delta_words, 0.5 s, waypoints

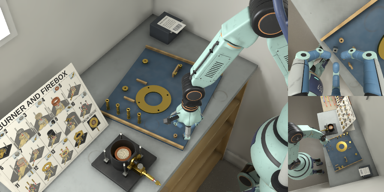R 155 1172 774, -1 100 0, 5 0 100, 28, tips 0 -22 133, 19 11 132, -19 11 133. Base. Camera 1229, 0 78 62, 100 0 0

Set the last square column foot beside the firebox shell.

R down 47 near 4 cw 1 close 1t500499500i500500500m500500500
